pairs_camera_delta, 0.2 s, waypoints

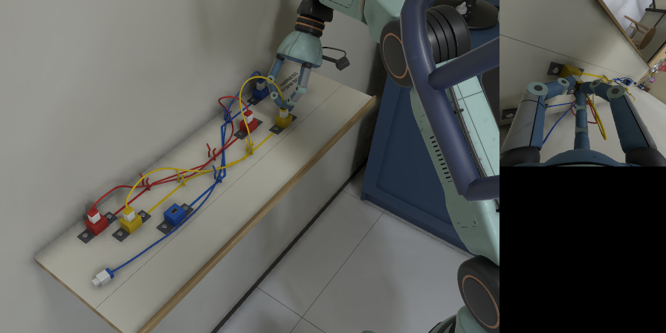R 74 -133 1092, -29 93 21, -54 2 -84, 7, tips 0 -21 147, 4 2 142, -8 1 142. Base. Camera 728, 0 -71 -70

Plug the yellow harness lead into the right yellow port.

position x=-1 y=+10 z=+10 rotation rx=+0.0 ry=+0.7 rz=+0.0 grip=+1 thumb thumb_x=+0 thumb_y=+0 thumb_z=+0 index index_x=-12 index_y=-7 index_z=-8 middle middle_x=+12 middle_y=-5 middle_z=-6 | base forward=+0 left=+0 turn_left=+0.0
